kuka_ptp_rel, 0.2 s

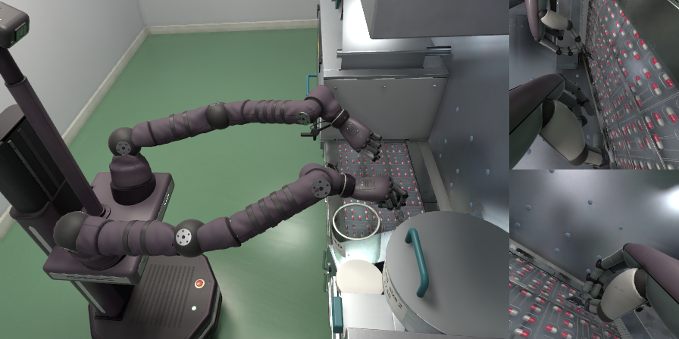R joints 8 85 102 36 29 -43 -144, 952 -56 1010, 60 0 -80, 80 -4 60, 1, tips 15 34 139, 24 49 140, 7 50 140, -9 36 57, -22 35 52. L joints 19 77 90 51 -99 50 -59, 927 168 1011, 70 24 -67, -32 95 0, 15, tips 15 -20 121, 16 -65 123, 7 -35 80, -9 -32 71, -22 -32 63. Torso joints 446. Camera 707 -741 1822, -14 70 -70, 99 11 -9

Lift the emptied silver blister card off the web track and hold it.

R: PTP_REL {A1 0.15, A2 -0.38, A3 0.18, A4 0.24, A5 1.38, A6 -1.54, A7 -1.20}
R: GRIP(0.0)
